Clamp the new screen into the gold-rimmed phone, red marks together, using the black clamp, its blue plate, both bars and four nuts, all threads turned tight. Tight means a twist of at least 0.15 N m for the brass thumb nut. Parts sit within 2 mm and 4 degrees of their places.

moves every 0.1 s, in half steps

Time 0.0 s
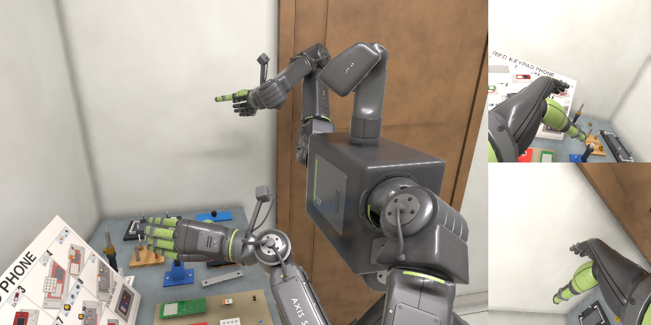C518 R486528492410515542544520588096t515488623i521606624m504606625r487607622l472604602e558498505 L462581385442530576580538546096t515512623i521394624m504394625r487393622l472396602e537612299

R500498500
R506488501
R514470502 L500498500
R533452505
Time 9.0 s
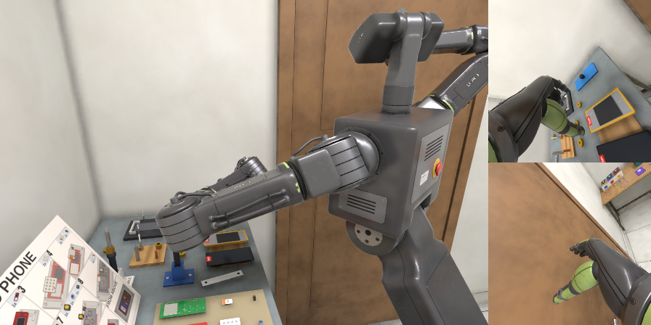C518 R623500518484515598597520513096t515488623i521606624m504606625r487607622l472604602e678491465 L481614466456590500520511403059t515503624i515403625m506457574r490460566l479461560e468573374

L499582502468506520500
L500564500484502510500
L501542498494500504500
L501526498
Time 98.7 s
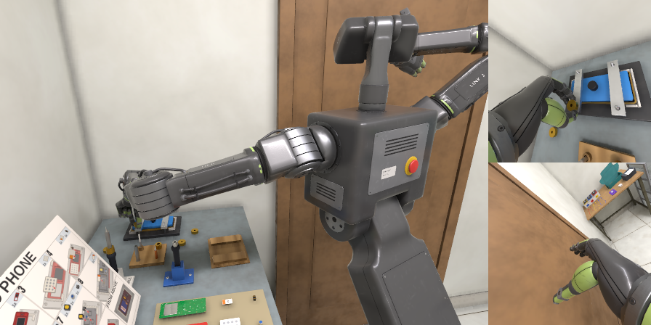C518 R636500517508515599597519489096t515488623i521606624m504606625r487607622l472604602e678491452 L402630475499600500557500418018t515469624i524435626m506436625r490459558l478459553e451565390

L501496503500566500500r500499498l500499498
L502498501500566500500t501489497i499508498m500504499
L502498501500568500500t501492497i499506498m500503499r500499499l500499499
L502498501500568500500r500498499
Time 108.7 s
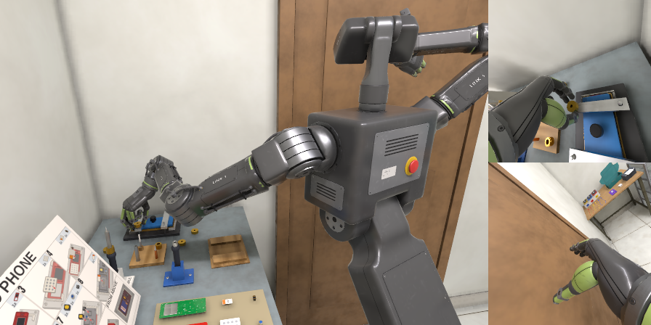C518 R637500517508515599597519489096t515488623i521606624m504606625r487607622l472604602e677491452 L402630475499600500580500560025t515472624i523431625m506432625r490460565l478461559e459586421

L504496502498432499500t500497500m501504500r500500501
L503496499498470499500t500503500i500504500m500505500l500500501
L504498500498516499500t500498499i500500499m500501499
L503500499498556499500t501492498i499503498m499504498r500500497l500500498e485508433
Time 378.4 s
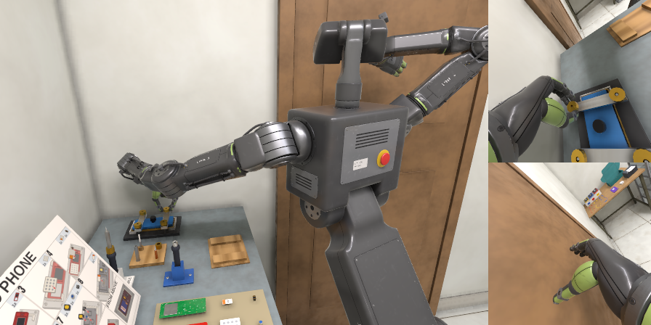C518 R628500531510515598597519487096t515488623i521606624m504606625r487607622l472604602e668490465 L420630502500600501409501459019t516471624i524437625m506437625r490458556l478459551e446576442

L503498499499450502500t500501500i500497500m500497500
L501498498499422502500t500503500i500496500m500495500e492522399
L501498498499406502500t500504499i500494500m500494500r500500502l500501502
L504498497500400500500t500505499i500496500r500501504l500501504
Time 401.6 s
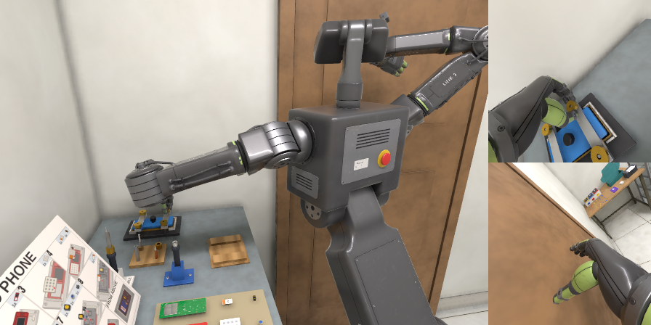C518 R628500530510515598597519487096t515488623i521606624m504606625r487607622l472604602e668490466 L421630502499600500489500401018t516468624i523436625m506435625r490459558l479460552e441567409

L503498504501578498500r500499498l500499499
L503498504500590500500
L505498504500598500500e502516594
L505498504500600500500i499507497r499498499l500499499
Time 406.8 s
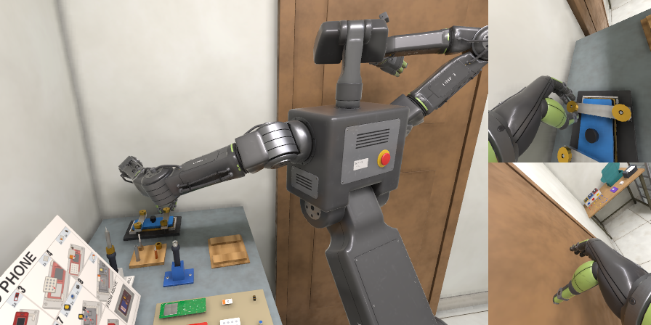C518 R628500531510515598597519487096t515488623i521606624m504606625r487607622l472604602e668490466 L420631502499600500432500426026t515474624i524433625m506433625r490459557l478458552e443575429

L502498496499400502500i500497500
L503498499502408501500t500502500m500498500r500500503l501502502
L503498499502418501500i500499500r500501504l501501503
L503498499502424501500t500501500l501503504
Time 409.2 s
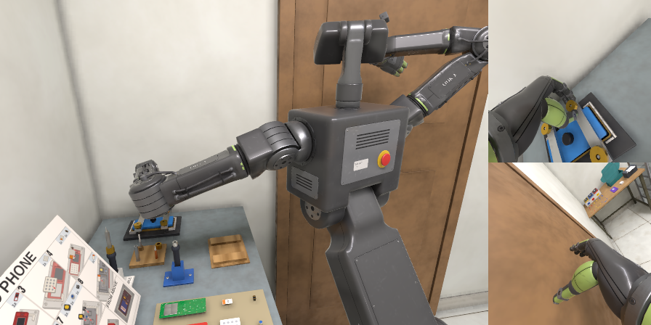C518 R628500531510515598597520487096t515488623i521606624m504606625r487607622l472604602e668491465 L421631502499600500498499400018t516468623i524436625m506435625r491460559l479461554e443573408

L501498503502580501500r499499498l500499498
L501496503500588500500
L501496503500596500500
L503496504500600500500r500499499l500499499
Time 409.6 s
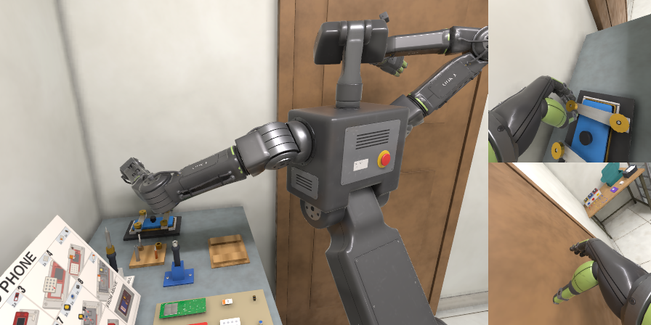C518 R628500530510515598597519487096t515488623i521606624m504606625r487607622l472604602e668491465 L420631502499600501439500421018t516469623i524436625m506436625r490459557l479460552e443578423

L503496504500592500500e507480616
L503496504500574500500
L504496502499542502500t499490498i499504499m500504499
L504496502499498502500t500498500i500501500m500501500
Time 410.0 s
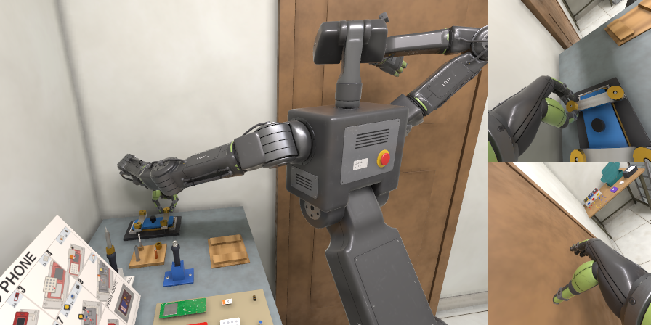C518 R628500531510515598597519487096t515488623i521606624m504606625r487607622l472604602e668491466 L420631502500600501408501462019t516471624i524437625m506437625r490459557l478459551e445574442

L504496500499458502500t500501500i500498500m500498500
L503498499499426502500t500502499i500496500m500495500e486512398
L501498498499408502500t500502499i500495500m500494500
L502498496500402500500m500497500
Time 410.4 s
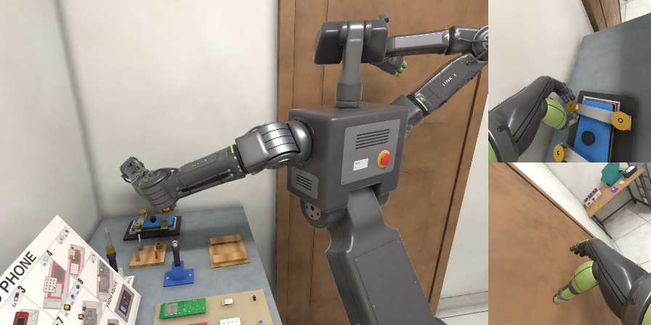C518 R628500531510515598597519487096t515488623i521606624m504606625r487607622l472604602e668491465 L420631502499600500442500419027t516474624i524432625m506431625r490458557l478459551e443576425

L504498497500404500500t500502500m500499500r500501502l500501501
L503498499499412502500t500502500i500498500m500499500r500500504l500500503
L502498501501420503500r500501503l500501503
L502500501502424501500t500502501r500501506l501503504
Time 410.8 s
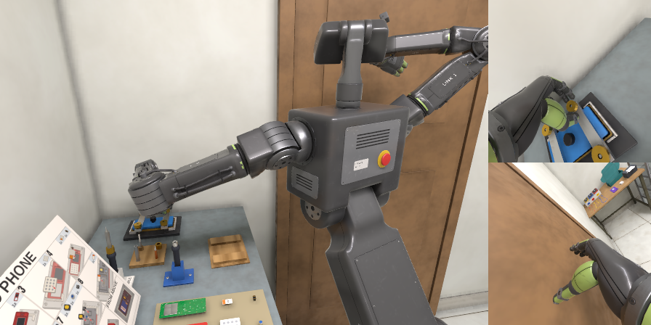C518 R629500530510515598597519487096t515488623i521606624m504606625r487607622l472604602e668491466 L421630502499600500495499400030t516475624i524430625m506430625r490459560l478459554e442572408

L504500502501426498500l501502503e507506477
L504498502500426500500r500500504l501501503e516538490
L502498501500418500500e520554505
L498498499499408502500t500498500i500502500m501502501r500500502l500499502
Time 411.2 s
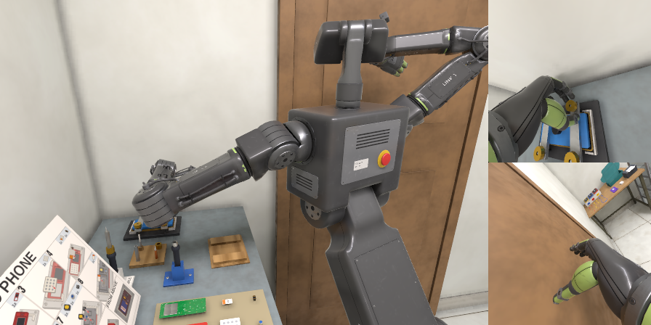C518 R628500531510515598597519487096t515488623i521606624m504606625r487607622l472604602e668491466 L421630502500600500550500413032t515477625i524430625m506430625r490460565l479462558e445578406

L499498502499404502500t500494499i499502500m500501500r500500501
L501498503499402502500t500496500i500503500m500503500
L501498503499418502500t499496500i500504500m500505500l500500501
L502498501499440502500t499497500i500505500
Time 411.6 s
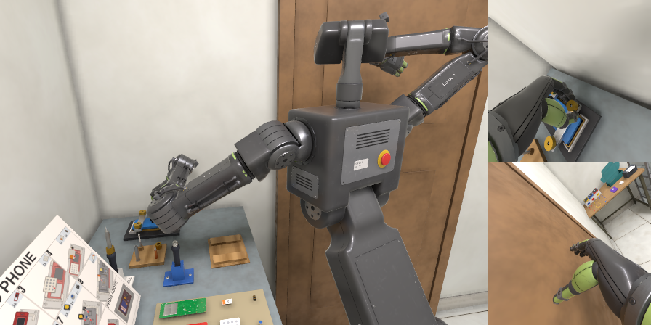C518 R629500531510515598597519487096t515488623i521606624m504606625r487607622l472604602e668491465 L421630502499600500595501468023t515472624i524434625m506434626r490460566l479461560e449588416

L501498498498466499500t500496500i500505500m500499500
Lt500496500i500499500
Lt500499499i499502499m500502499
Lt501493497i499506498m500507498r500499498l500500498
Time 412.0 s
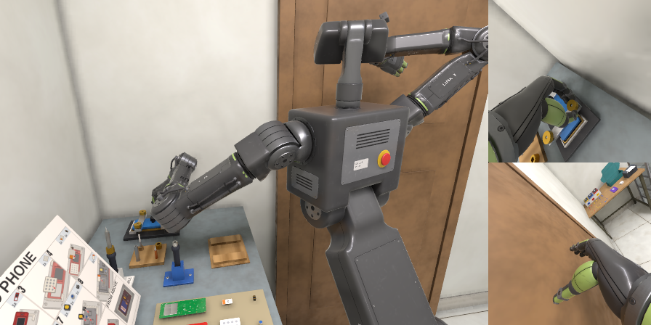C518 R629500531510515598597520487096t515488623i521606624m504606625r487607622l472604602e668491466 L421630502500600500597500478021t515470624i524434626m506433625r490460566l478461560e450590420

Lt501489497i499509498m500508498r500500497l501500497
Lt501487497i499509498m500507498r500500497
L502498501500508500500t501488497r500500497l501499497
L502498501500526500500t501489497i498507498m500505498r500500497
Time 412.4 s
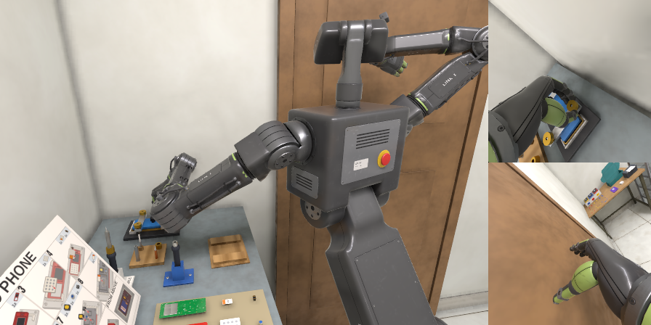C518 R628500531510515598597519487096t515488623i521606624m504606625r487607622l472604602e668491466 L421630502500600499596500473018t515469624i524436625m506436625r490460562l479460556e450590420

L501500498500550500500r500500497l500500498
L501500498500576500500r500500497l500500498e481456441
L501500498500590500500t501488496i499508498l500500498
L501500498500596500500t501486496i499509498m500506498r500499497l500499498
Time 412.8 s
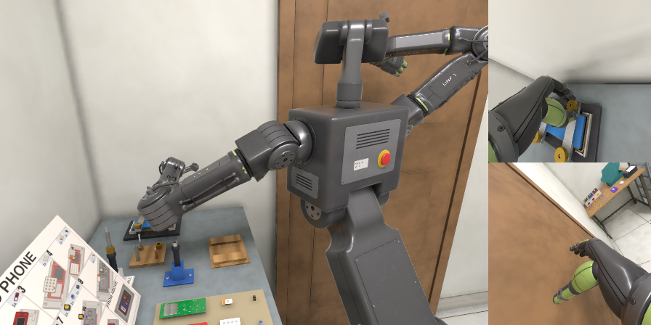C518 R628500531510515598597519487096t515488623i521606624m504606625r487607622l472604602e668490466 L421630502499600499566500425018t515468624i524435626m506436625r490460559l479460553e446582409

L502500501501592498500t501484495i499510497m500508497l500499498e483450470
L502498501501584498500
L502498501501578498500r499499499l500499499
L502498501500578500500
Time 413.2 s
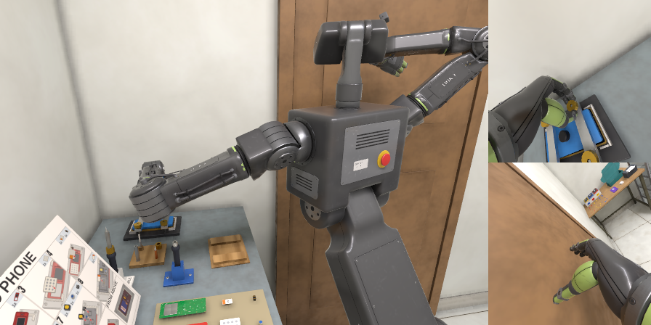C518 R628500531510515598597519487096t515488623i521606624m504606625r487607622l472604602e668491466 L420630502499600500510500400017t515468624i524436625m507436625r490459557l478459551e444575406

L502498501500580500500
L502498501501582498500r500498499
L502498501501588498500
L502498501502596501500t502486496i498508498m499507498
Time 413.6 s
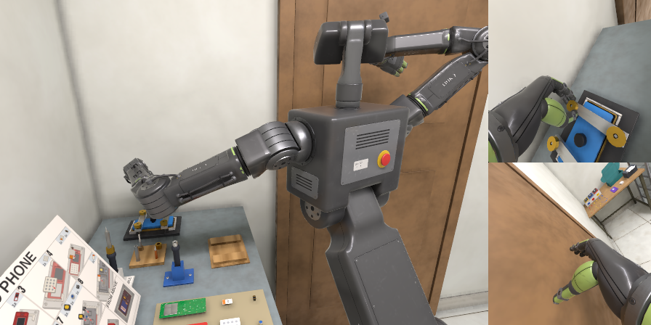C518 R628500531510515598597519487096t515488623i521606624m504606625r487607622l472604602e668491466 L420631502499600500449500414017t515468624i524436625m507436625r490457556l478458551e444578417

L504498502502600501500t501488496i498507498m499506498
L504498502500594500500t501489496m500505498
L504498502499576502500t501486496i499508498m500505498e506472600
L504496502499546502500t501490498i499505499m500503499
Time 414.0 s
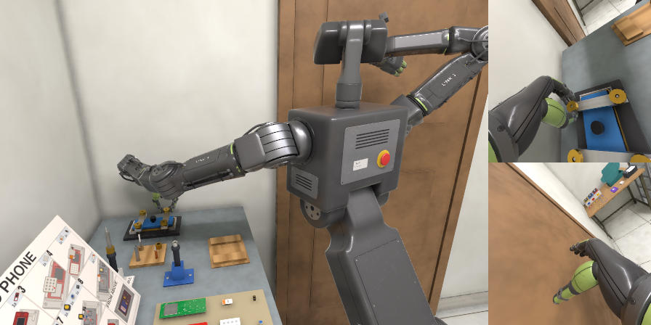C518 R628500531510515598597519487096t515488623i521606624m504606625r487607622l472604602e668491465 L420631502500600502409501459018t515470624i524437625m506437625r490457556l478458551e445576439

L502496501499502502500t500497500i500501500m500501500
L503498499499460502500t500501500i500498500m500498500
L502498496499428502500t500502499i500496500m500495500
L502500496499408502500t500504499i500494500m500494500r500501501l500500501
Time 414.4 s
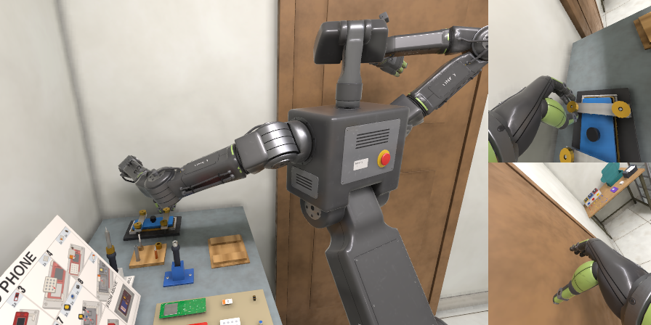C518 R628500531510515598597519487096t515488623i521606624m504606625r487607622l472604602e668491466 L420631502499600501428500431024t514473624i524434625m506434625r490457556l478458551e444577431

L501498498500402500500t501504500r500502504l501502503e494496387
L501496498502402501500m500497501r500501503l501503504
L501498498502412501500r500501506l501502506
L503498499502420501500
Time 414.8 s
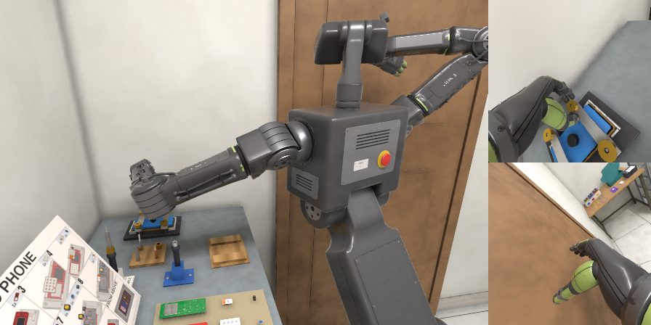C518 R628500530510515598597520487096t515488623i521606624m504606625r487607622l472604602e668491466 L420630502499600500481500402032t515477624i524430626m506430625r490459560l479461556e443575411

L504498502500424500500e504492462
L504498502500424500500r500500502l500500502e513520477
L504498502500422500500r500500502e521548492
L502500501500414500500e529568509
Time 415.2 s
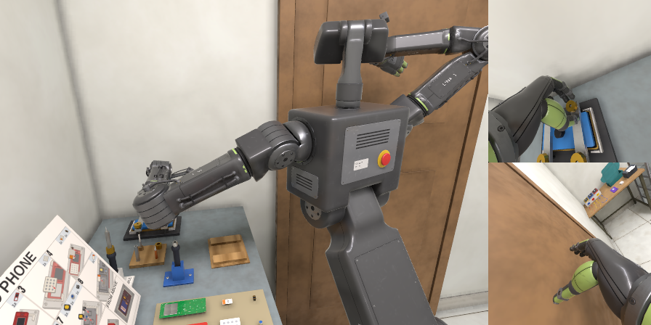C518 R628500531510515598597519487096t515488623i521606624m504606625r487607622l472604602e668491466 L421630502499600500544500410032t515477624i524430626m506430626r490459565l479461559e445579406

L500498500499406502500t500499500i500501500m500501500r500501502
L499498502499400502500t500494499i500503499m500503499r500501500
L498496504499402502500t500495500i500505500m500505500r500500501
L501498503500420500500t500496500i500505500m500505500
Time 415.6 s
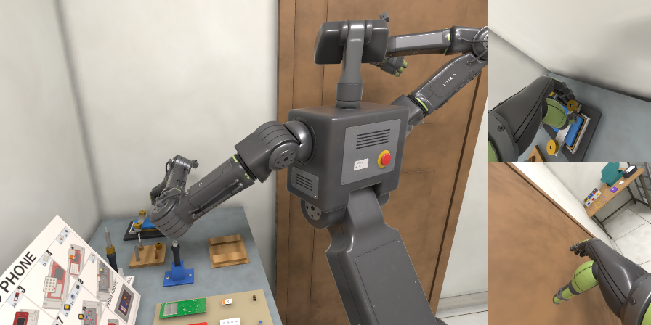C518 R629500531510515598597520487096t515488623i521606624m504606625r487607622l472604602e668491465 L421630502499600500592501461024t515472624i524433625m506434625r490460566l479461559e451591415

L502498501499446502500t500497500i500504500m500505500
L501500498497490501500t500497500i500501500m501500500
L501500498498532499500t500496500
L501500498498566499500t500495499i499504499m500504498r500500499
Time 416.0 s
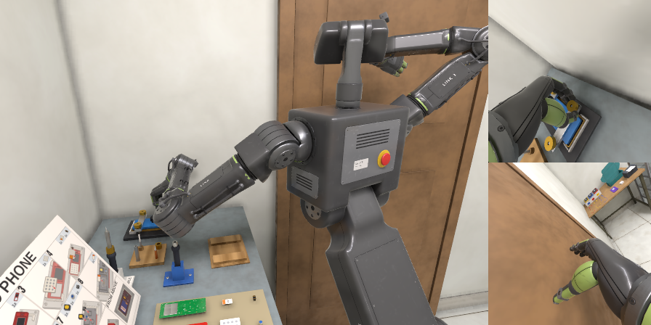C518 R629500531510515598597520487096t515488623i521606624m504606625r487607622l472604602e668491466 L421630502499600500591500458021t515470624i524434626m507434626r490459566l479461560e452593417

L501500498500588500500t501489497i499508498m499509497r500500497l500500498
L501498498500596500500t501484494i498511497m499511496l501500497
L502498501501596498500m500509497r500500497
L502498501501590498500t500484495i498511497m500510497r500500497l501499497e481454480
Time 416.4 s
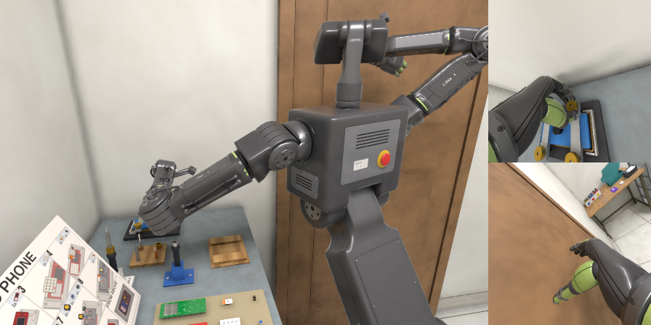C518 R628500531510515598597519487096t515488623i521606624m504606625r487607622l472604602e668491466 L421631502499600499543500410018t516469624i523436625m506436625r490459563l479461557e447584407

L502496501501582498500m500509497r500500497
L502496501501580498500i499510497r500500497l500500498
L502498501501582498500r500500497l500500498
L502498501502584501500
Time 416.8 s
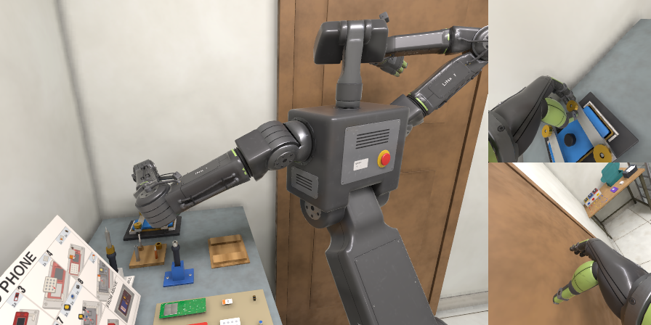C518 R628500531510515598597519487096t515488623i521606624m504606625r487607622l472604602e668491466 L420631502499600500484500401017t515469624i524436625m506437625r490460559l479460553e445580410

L502498501502590501500r500499497l500499498
L502496501500596500500
L502496501500598500500t500485495i499508497m500508497
L504496502500596500500t500489497i499506498m500506498r499499499l500499499
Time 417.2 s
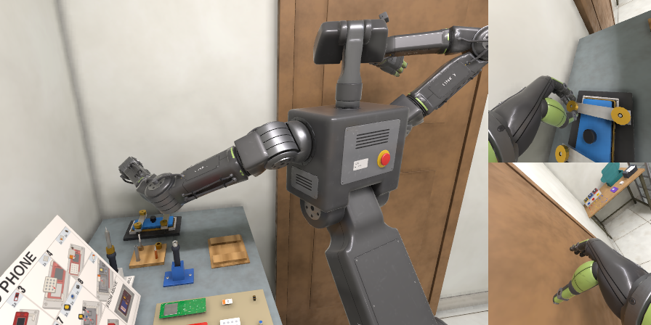C518 R628500531510515598597519487096t515488623i521606624m504606625r487607622l472604602e668491466 L420631502500600501424501435017t515470624i524437625m506437625r490459557l479459552e445581428

L504496502500580500500t500487496i499507498
L502496501499554502500t500489497i499505499m500505498
L503496499499510502500t500496499i500502500m500501500r501500500e497488512
L503496499499468502500t500501500i500499500m500498500l500501501
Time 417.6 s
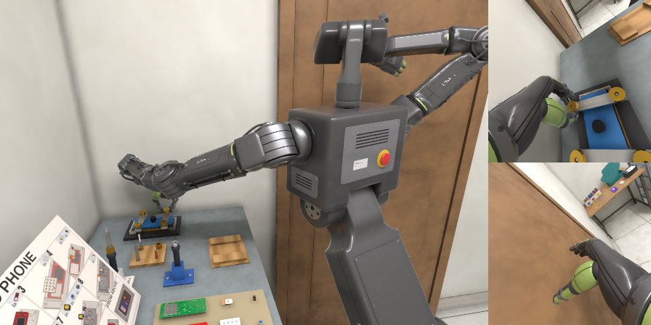C518 R628500531510515598597519487096t515488623i521606624m504606625r487607622l472604602e668491466 L420631502500600501410500456019t515472624i524437625m506437625r490458556l478459551e446576442

L501498498499434502500t500502500i500496500m500496500
L502498496499412502500t500504500i500494500m500495500
L502498496500402500500t501504500i500494500m500494500r499500503l500500502
L501498498502400501500t500503500r499501504l501501505
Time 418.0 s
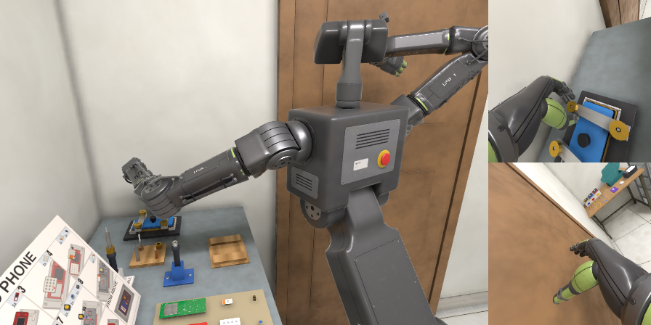C518 R628500531510515598597519487096t515488623i521606624m504606625r487607622l472604602e668491466 L420631502499600500446500416029t515475624i524431625m506432625r491458557l478460552e445581421

L501498498501406503500r500502507
L503498499502414501500i499500500r500501505l500500503
L504498502500416500500r500500504l500500502e509502458
L505498503500416500500r500500502l500500502e523540480
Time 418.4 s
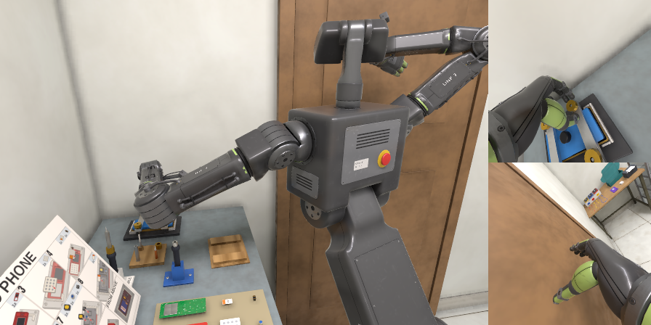C518 R629499530510515598597519487096t515488623i521606624m504606625r487607622l472604602e668490466 L421630502499600499517500402032t515477624i523430625m506430625r490460565l478460558e445579407

L505498504502414501500r500500502e537572502
L500500500500406500500e539574520
L498498499500400500500t500498500m500501500l501500501
L500498500499398502500t500492499i500503500m500504499r500500499l501500500
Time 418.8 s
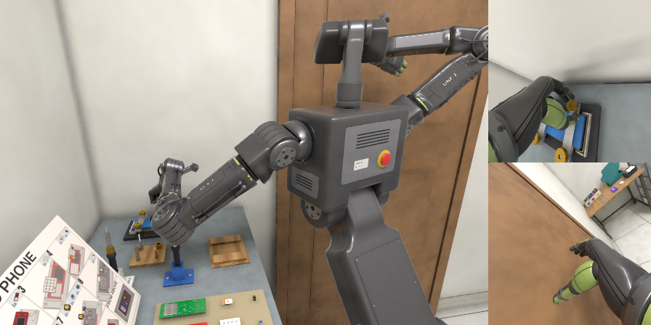C518 R629500530510515598597520487096t515488623i521606624m504606625r487607622l472604602e668490466 L421630502499600500577501436030t515476624i523430625m506430625r490460566l479461559e453593410

L501498503499408502500t500497500i500501500m500501500r499500500
L502498501498428499500t500492498i500504499m500504499r500500498l500500499
L502500501498450499500t500503500i501500500m500500501r500500501l500500501
L502500501498476499500r500500501
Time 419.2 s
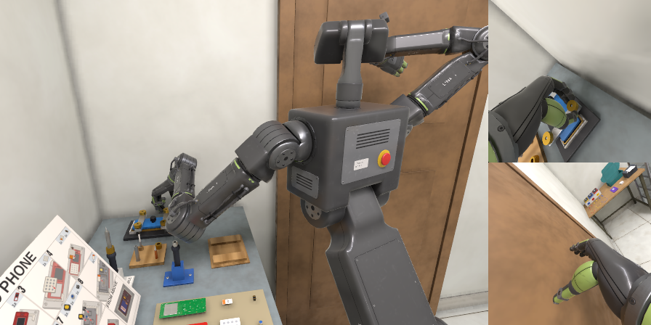C518 R629500531510515598597520487096t515488623i521606624m504606625r487607622l472604602e668490466 L421630502499600500598501478024t515472624i524433625m506433625r490460566l479461559e458600422

Lt500505501
Lt500502501
Li499500500
hold
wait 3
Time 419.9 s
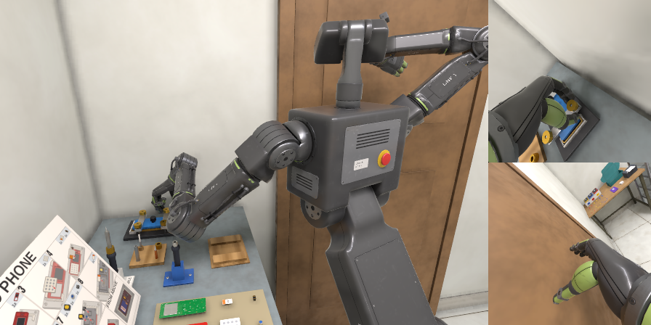C518 R629500531510515598597520487096t515488623i521606624m504606625r487607622l472604602e668491466 L421630502500600500598500479028t515475625i523432625m506432626r490460566l479460560e458601423

L498500499
hold
hold
hold
Le493492497
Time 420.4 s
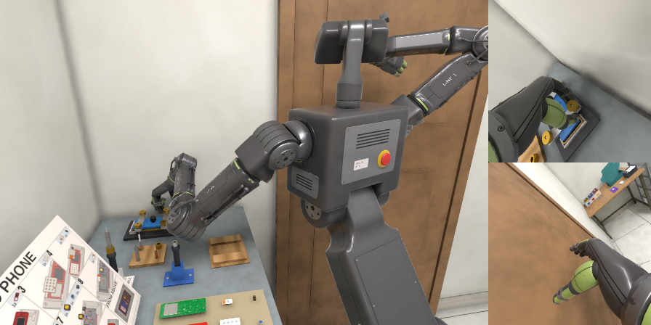C518 R629500531510515598597520487096t515488623i521606624m504606625r487607622l472604602e668491466 L421630502500600500598500479028t515475625i523432625m506432626r490460566l479460560e458601423

Le476472491
Le464456488
Le462448487
Le465448490
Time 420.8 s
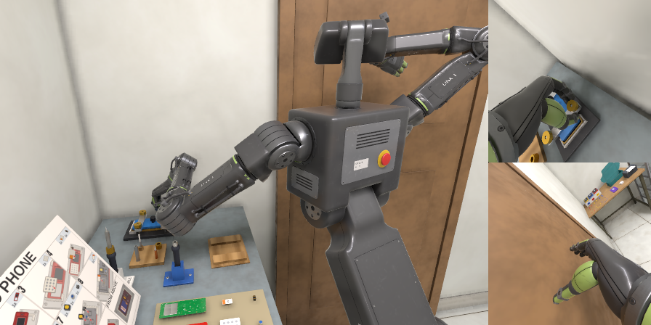C518 R629500531510515598597520487096t515488623i521606624m504606625r487607622l472604602e668491466 L421631502499600500598500479028t515475625i523432625m506432626r490460566l479460560e451593421

L498496499500498500500e468448494
Le471450495
Le475450497
Le478454499
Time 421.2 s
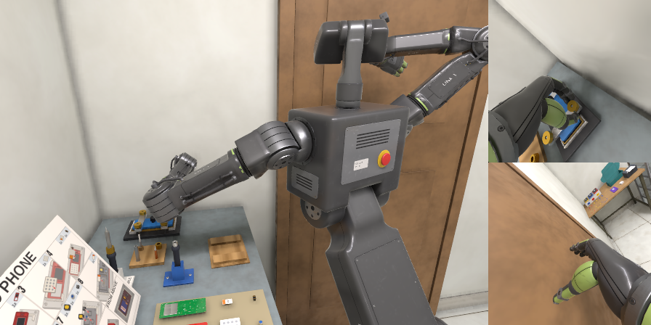C518 R629500531510515598597520487096t515488623i521606624m504606625r487607622l472604602e668490466 L421630502499600500598500479028t515475625i523432625m506432626r490460566l479460560e445582420

Le479454501
L501498498e481454502
Le485456504
Le488460507
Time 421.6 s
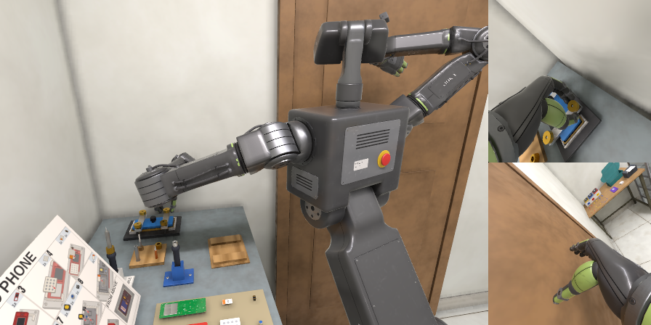C518 R629500531510515598597520487096t515488623i521606624m504606625r487607622l472604602e668491466 L421630502500600500598500479028t515475625i523432625m506432626r490460566l479460560e441572421

Le489460506
Le489460508
Le491462509
L500496500499500502500e492460512
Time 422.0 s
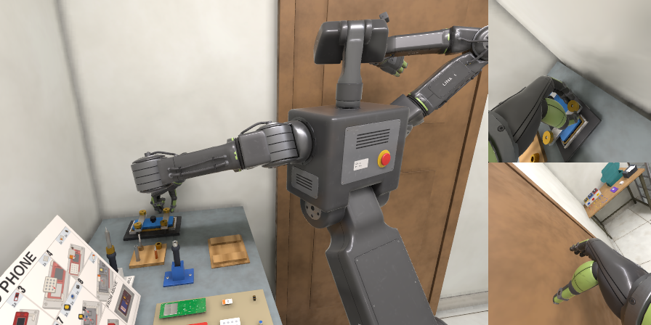C518 R628500531510515598597519487096t515488623i521606624m504606625r487607622l472604602e668491466 L421631502500600500598500479028t515475625i523432625m506432626r490460566l479460560e439563422

Le494464513
hold
hold
hold
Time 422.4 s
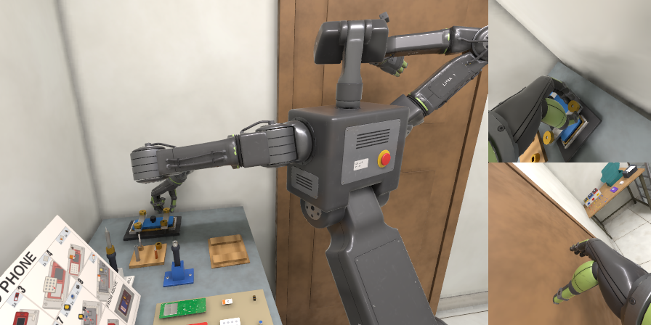C518 R628500531510515598597519487096t515488623i521606624m504606625r487607622l472604602e668491466 L421630502499600499598501479028t515475625i523432625m506432626r490460566l479460560e438559424

hold
Lt500494499i500504500m500506499
L502500501500506500500
L500500500500522500500t500495500i500504500m500505500
L496498498500542500500t500501500i501500500m500501500
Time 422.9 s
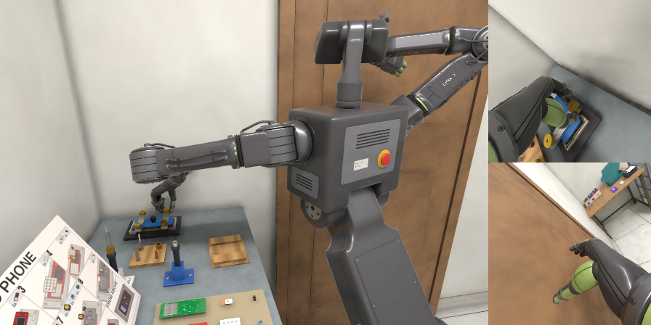C518 R629500531510515598597520487096t515488623i521606624m504606625r487607622l472604602e668491466 L421630502499600499595501468021t515472625i523435625m506438625r490460566l479460560e438559422

L498500499500568500500t501493498i500502499m500502499r500500499l500500499
L500500500500586500500t501486496i499506498m500505497r500500497l500500497
L500500500501586498500t501481495i499508498m500507497e502478454
L502500501501576498500t501483495i499509498r500500497l501500497
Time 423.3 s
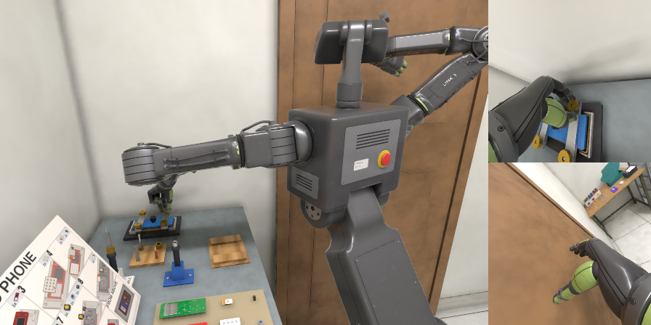C518 R628500530510515598597519487096t515488623i521606624m504606625r487607622l472604602e668491466 L420631502499600499561500421017t516469624i524435625m506439624r490460564l478460557e438555412

L502498501500570500500i499510497m500507498r500500497
L502500501500562500500t500488496i498509497m500505498r500500497l501499498
L504500502500556500500t500489497i498509498r500500497l500499498
L504500500498554499500t501488497r500500497l500500498
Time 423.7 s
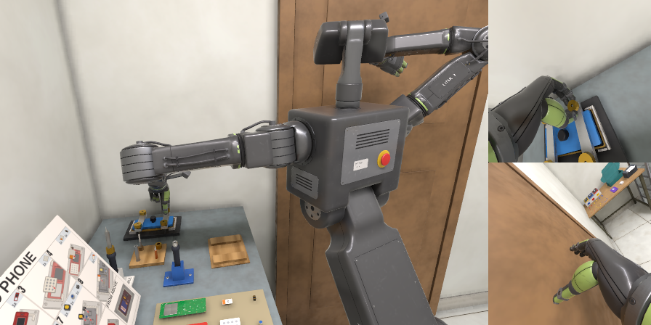C518 R628500531510515598597519487096t515488623i521606624m504606625r487607622l472604602e668491466 L420631502499600500525500403017t515470624i524435625m506439624r490460560l479460555e438554410

L503500499498556499500t501489497i499507498l500500498
L504500500500558500500t501488496i499508497r500499498l500499498
L504498500500558500500t501486496i499510497m500506498r500499498l500499498e500526518
L504498500501562498500t501484495m500507497
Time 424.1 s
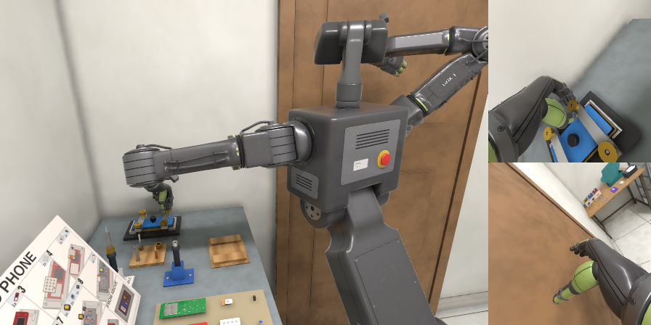C518 R628500531510515598597519487096t515488623i521606624m504606625r487607622l472604602e668491466 L420631502499600500479500402017t515469624i524435625m506439624r490459557l478459552e438557413

L504500500498578499500r500499499l500499499
L504498500500592500500t501486496m500506498
L504498500500598500500t501485495i498511497m500507497r499498499
L503498499500596500500
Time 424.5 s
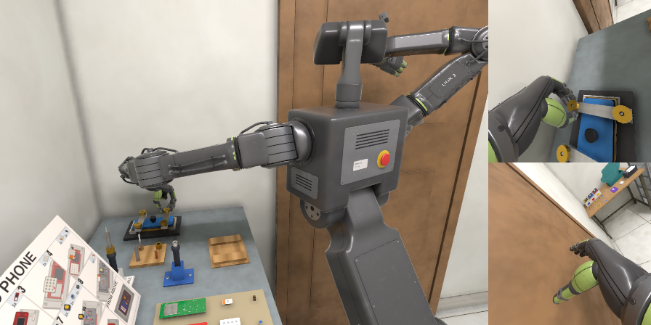C518 R628500531510515598597519487096t515488623i521606624m504606625r487607622l472604602e668491466 L420631503500600501423501436017t516470624i524436625m506439624r490458556l478458551e439563428

L504498497500578500500i498510497
L504498497498550499500t499489497i499507498m500505498
L504498497497508501500t499497499i500502499m500501499
L502498496499466502500t498501500i500499500m500498500
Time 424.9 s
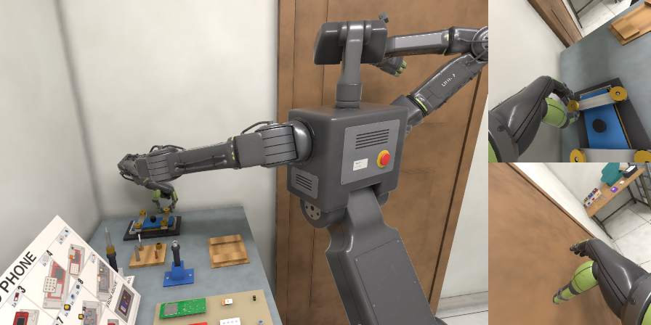C518 R628500531510515598597519487096t515488623i521606624m504606625r487607622l472604602e668491466 L420631503500600501410500456019t518471624i524435625m506439624r490457556l478458551e442565441

L501498494499430502500t498503500i500496500m500496500
L501498494499410502500t499505500i500494500m500493500r500501501e484484389
L502496496499402502500t499505500i500495500m500493501r500501502l500500503
L502496501502402501500i500498500m500494501r500502506l501502505e495466412
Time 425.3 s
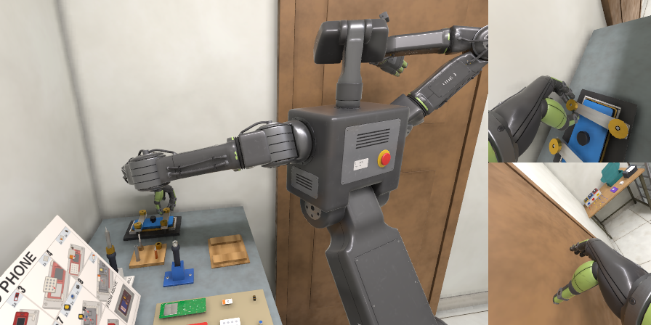C518 R628499530510515598597519487096t515488623i521606624m504606625r487607622l472604602e668490466 L420631502499600499455499411031t516476624i524429625m506430625r490458558l478458553e439562421

L504496502502416501500m500498501r500501505l501503506
L504496502502432501500
L504498500502438501500r500500502l500500502
L503496499502440501500r500500502l500500502
